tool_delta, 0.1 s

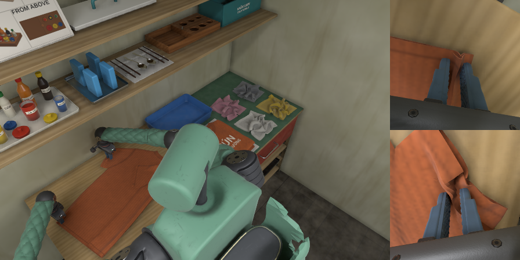R -546 1425 1184, 0 100 0, -84 0 54, 15. L -717 1425 744, 0 100 1, -85 -1 53, 15. Base. Camera 1440, 0 71 71, 100 0 0

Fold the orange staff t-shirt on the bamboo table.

R500497503500500500495 L501495503500500500494
